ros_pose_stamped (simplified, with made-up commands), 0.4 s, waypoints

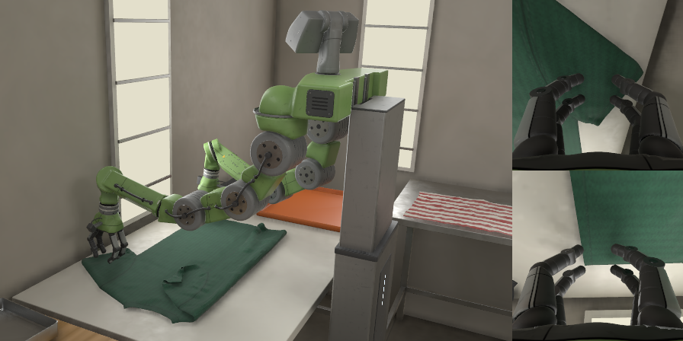R 586 -305 38, 14 0 -99, 0 100 0, 39, tips 18 -28 147, 18 28 147, -18 28 146, -18 -28 146. L 663 180 37, 10 0 -99, 99 0 10, 40, tips 18 28 146, 18 -28 146, -18 -28 146, -18 28 146. Base. Camera -401 1383 779, 40 -87 -28, -90 -43 3
right_pose: {position: {x: 0.5857, y: -0.3050, z: 0.0378}, orientation: {x: 0.000, y: 0.998, z: 0.001, w: 0.069}}
right_gripper: {position: 0.0394}
right_thumb: {thumb_x: 0.0184, thumb_y: -0.0277, thumb_z: 0.1468}
right_index: {index_x: 0.0184, index_y: 0.0276, index_z: 0.1467}
right_middle: {middle_x: -0.0184, middle_y: 0.0281, middle_z: 0.1462}
right_ring: {ring_x: -0.0184, ring_y: -0.0281, ring_z: 0.1464}
left_pose: {position: {x: 0.6627, y: 0.1802, z: 0.0367}, orientation: {x: 0.707, y: 0.705, z: 0.037, w: 0.037}}
left_gripper: {position: 0.0399}
left_thumb: {thumb_x: 0.0184, thumb_y: 0.0279, thumb_z: 0.1464}
left_index: {index_x: 0.0184, index_y: -0.0280, index_z: 0.1464}
left_middle: {middle_x: -0.0184, middle_y: -0.0278, middle_z: 0.1464}
left_ring: {ring_x: -0.0184, ring_y: 0.0282, ring_z: 0.1462}
base: {forward: 0.0000, left: 0.0000, turn_left: 0.000}

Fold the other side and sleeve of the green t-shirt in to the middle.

right_pose: {position: {x: 0.6166, y: -0.2954, z: 0.0287}, orientation: {x: 0.001, y: 0.999, z: -0.003, w: 0.048}}
right_gripper: {position: 0.0400}
right_thumb: {thumb_x: 0.0184, thumb_y: -0.0272, thumb_z: 0.1465}
right_index: {index_x: 0.0184, index_y: 0.0284, index_z: 0.1461}
right_middle: {middle_x: -0.0184, middle_y: 0.0279, middle_z: 0.1461}
right_ring: {ring_x: -0.0184, ring_y: -0.0285, ring_z: 0.1463}
left_pose: {position: {x: 0.6880, y: 0.1834, z: 0.0273}, orientation: {x: 0.708, y: 0.706, z: 0.006, w: 0.007}}
left_gripper: {position: 0.0397}
left_thumb: {thumb_x: 0.0184, thumb_y: 0.0282, thumb_z: 0.1462}
left_index: {index_x: 0.0184, index_y: -0.0282, index_z: 0.1463}
left_middle: {middle_x: -0.0184, middle_y: -0.0278, middle_z: 0.1465}
left_ring: {ring_x: -0.0184, ring_y: 0.0280, ring_z: 0.1461}
